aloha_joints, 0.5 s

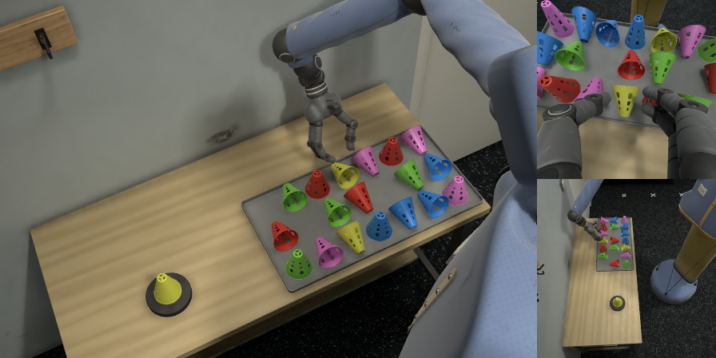R joints 81 44 -125 63 -76 35 38, 654 -519 118, -52 22 -82, 39 92 0, 50, tips 0 -37 177, 15 35 178, -15 36 178. Torso joints 892. Base. Camera 56 487 1570, 39 -45 -80, -82 -57 -8
[1.414, 0.761, -2.186, 1.107, -1.332, 0.610, 0.670, 0.33, 0.000, -0.037, 0.177, 0.015, 0.035, 0.178, -0.015, 0.036, 0.178, 0.892, 0.000, 0.000, 0.000]

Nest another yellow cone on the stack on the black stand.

[1.310, 0.697, -2.178, 0.967, -1.283, 0.638, 0.645, 0.33, 0.000, -0.038, 0.177, 0.015, 0.036, 0.178, -0.015, 0.036, 0.178, 0.892, 0.000, 0.000, 0.000]
